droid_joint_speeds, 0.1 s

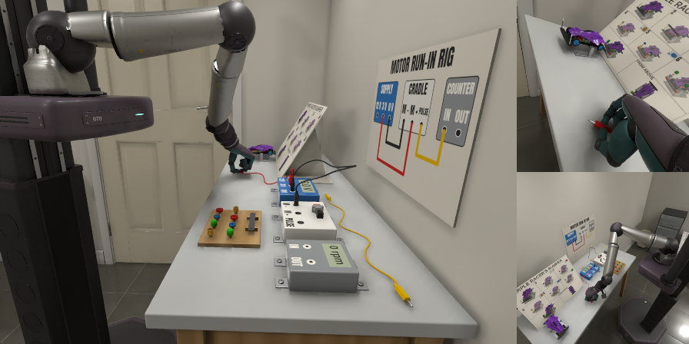R joints -28 82 48 100 39 -42 -69, 257 489 6, -8 4 -100, 58 81 -1, 0, tips 17 36 105, 19 54 107, 7 45 63, -10 43 56, -22 41 51. Torso joints 786. Base. Camera 628 -470 315, -28 92 -28, 95 30 1

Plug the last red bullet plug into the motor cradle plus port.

[0.00, 0.03, -0.02, -0.01, -0.04, 0.00, 0.02, 1.00, 0.000, 0.000, 0.000, 0.000, 0.000, 0.000, 0.000, 0.000, 0.000, 0.000, 0.000, 0.000, 0.000, 0.000, 0.000, 0.000, 0.000, 0.000, 0.00]
